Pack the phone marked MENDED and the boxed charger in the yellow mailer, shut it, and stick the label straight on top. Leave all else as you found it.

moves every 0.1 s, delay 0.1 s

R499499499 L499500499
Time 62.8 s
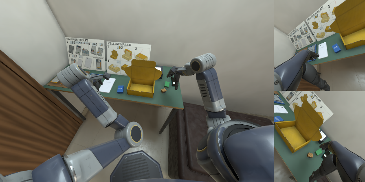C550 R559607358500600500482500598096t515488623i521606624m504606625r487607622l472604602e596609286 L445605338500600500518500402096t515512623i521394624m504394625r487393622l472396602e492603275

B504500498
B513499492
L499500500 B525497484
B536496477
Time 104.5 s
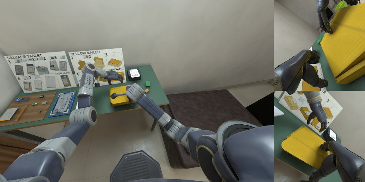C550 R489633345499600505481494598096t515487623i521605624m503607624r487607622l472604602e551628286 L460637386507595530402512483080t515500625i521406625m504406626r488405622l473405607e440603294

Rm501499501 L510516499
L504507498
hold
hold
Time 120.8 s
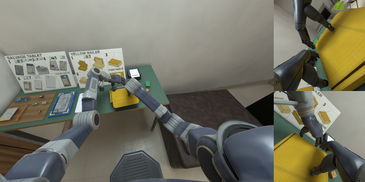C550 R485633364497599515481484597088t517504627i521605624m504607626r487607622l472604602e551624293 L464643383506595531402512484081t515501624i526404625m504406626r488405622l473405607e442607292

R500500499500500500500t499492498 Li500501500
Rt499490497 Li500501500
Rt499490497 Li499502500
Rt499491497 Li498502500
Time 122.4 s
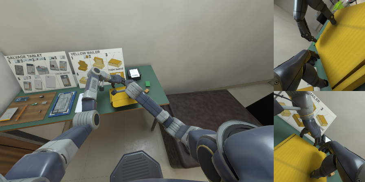C550 R486630359495597524481476595078t515499625i521589626m504595626r487595622l473596607e552627289 L464643383506595531402511484080t515501624i521406625m504406626r488405622l473405607e442607292

R504487482505500501500t500509499i500498499m500495499r500495500l500492502
R503483483t500503500i500498500m500495500r500496500l500496501e502500500
R503479484499500500500t500502500m500499500r500498500l500497500
R503476488495500499500t500507500i500494500m500496500
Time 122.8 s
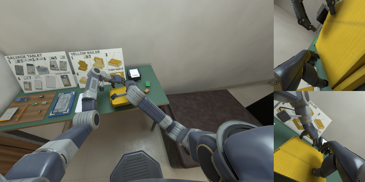C550 R487623352494595529482470594063t515508624i521585625m504586625r487586622l472588609e553629284 L464643384506595531402511484080t515501624i521406625m504406626r488405622l473405607e442607292

R501476493493500498500t500514500i500492500m500496500
R500478498492500498500t499500500i500501500m500499500
R499480502491500498500t500495500
R499485506491500498500
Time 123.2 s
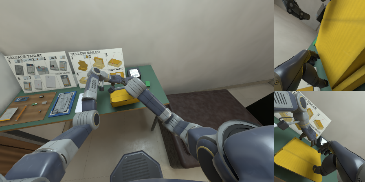C550 R488614349496598519481481596052t515515625i521581626m504583625r487585622l472587609e550623294 L464643383506595531402511484080t515501624i521406625m504406626r488405622l473405607e442607292

R498490508493500499500
R499495504496500499500t500499500
R500497501
R500499499
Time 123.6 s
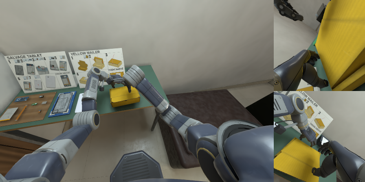C550 R488610351498599510481490598060t515509624i521584626m504584625r487585622l472587609e546617302 L464643383506595531402511484080t515501624i521406625m504406626r488405622l473405607e442607292

hold
hold
hold
R502507499499499500500t500491500i500509500m500509500r500508500l500505499 L504499497500499500500
R503515499499498500500t500483500i500517500m500518500r500517500l500512496 L508498495500497500500
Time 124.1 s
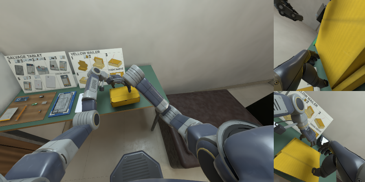C550 R488611352498599510481490598060t515509624i521584626m504584625r487585622l472587609e546617302 L464643383506595531402512484080t515501624i521406625m504406626r488405622l473405607e442607292

R504518499499497500500t500481498i500517499m500521500r500520500l500515494 L509499495500497500500
R504518498498497500500t500487498 L508499495500497500500
R503520498498498500500i500506499
R502520498l500502499
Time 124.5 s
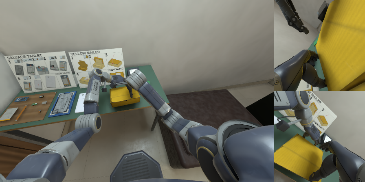C550 R489619351498600507477493597096t515490623i521603625m504606625r487606622l472602603e549621297 L467643382505595531403512480080t515501624i521406625m504406626r488405622l473405607e444610290

R501520498499499499500t500499500r500501500
R501520498l500501500
R500520499l500501500e506507490
R500520499
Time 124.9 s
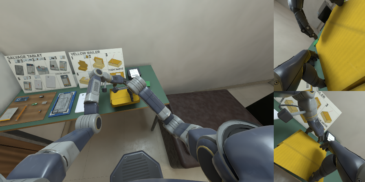C550 R489628351499600506476494597096t515487623i521606624m504606625r487607622l472604603e551625292 L467643382505595531403512480080t515501624i521406625m504406626r488405622l473405607e444610289

R500519499503501501500l500501500 L501499499
R500518499505500502500
R500513500507500502500t500502501
R500509500508500502500
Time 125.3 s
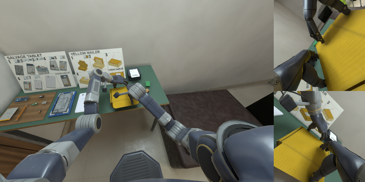C550 R489636351497599510476489597096t515486622i521606624m504606625r487607622l472603603e553628285 L468643382505595531403512480080t515501624i521406625m504406626r488405622l473405607e444610289

R500507500509500502500t501504501
R500507499509500502500
R501507499510500502500t501506502
R501507498510500503500t501507503
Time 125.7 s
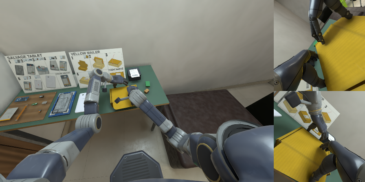C550 R489638352495597522477477594096t515484621i521606624m504606625r487607622l472603603e554632277 L468643382505595531403512480080t515501624i521406625m504406626r488405622l473405607e444610290

R501507497509500503500t500508503
R501506497510500502500
R501506497510500502500
R501507497510501503500t501504501
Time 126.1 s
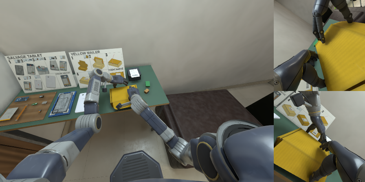C550 R489639351491593535477464590096t515489623i521606624m504606625r487607622l472603603e555635266 L468643382505595531403512480080t515501624i521406625m504406626r488405622l473405607e444610290

R501508498510501503500
R501508498510500502500
R501506498509500502500t502503501
R501506498508500502500 L500500499
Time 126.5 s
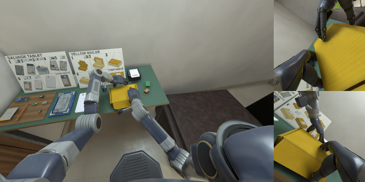C550 R489641350488588547479452585096t515489623i521606624m504606625r487607622l472603603e554637254 L467643382505595531403512480080t515501624i521406625m504406626r488405622l473405607e444610290

hold
hold
hold
hold
hold
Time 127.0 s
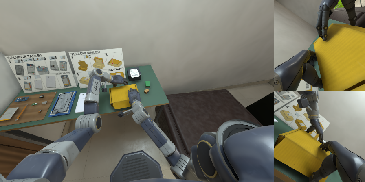C550 R489641350487585551479448583096t515488623i521606624m504606625r487607622l472603603e553637248 L467643382505595531403512480080t515501624i521406625m504406626r488405622l473405607e444610290

R501503501
hold
Rt502503501
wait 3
Rt502504501
hold
hold
Rt502505501
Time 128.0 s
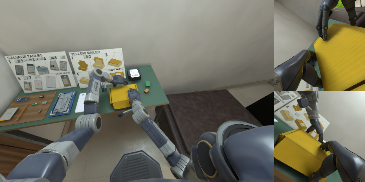C550 R490641350487585551479448583096t515488623i521606624m504606625r487607622l472603603e553637247 L467643382505595531403512480080t515501624i521406625m504406626r488405622l473405607e444610290

hold
hold
Rt502503500
hold
Li501499500
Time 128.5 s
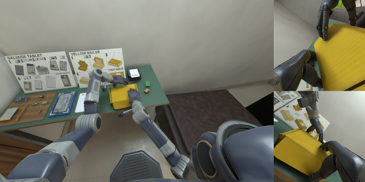C550 R490642350487585551479448583096t516490623i521606624m504606625r487607622l472603603e553637247 L467643382505595531403512480080t515501624i521406625m504406626r488405622l473405607e444610290

Rt502503501
hold
Rt501504501
Li501500500
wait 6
Li502500500
hold
hold
Li501500500
hold
hold
hold
